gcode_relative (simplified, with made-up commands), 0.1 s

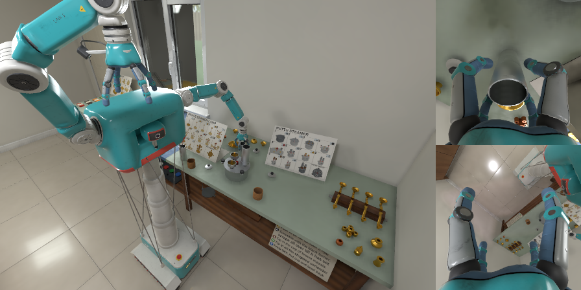R 365 -209 787, 0 0 -100, 0 100 0, 126, tips 0 -73 123, 72 0 123, 0 72 123, -72 0 123. L 223 662 95, 0 1 -100, 14 -99 -1, 70, tips 0 42 123, 42 0 123, 0 -42 123, -41 0 123. Base. Camera 873 -490 970, -51 66 -55, 79 61 0

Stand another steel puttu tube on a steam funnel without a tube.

T2 G91 G1 X0.5 Y0.1 Z0.8 A0.0 B0.0 C0.0 S64.0
T2 M100 (thumb) 0.0 -5.2 0.0
T2 M100 (index) -5.4 0.0 0.0
T2 M100 (middle) 0.0 5.0 0.6
T2 M100 (ring) 5.4 0.0 0.0
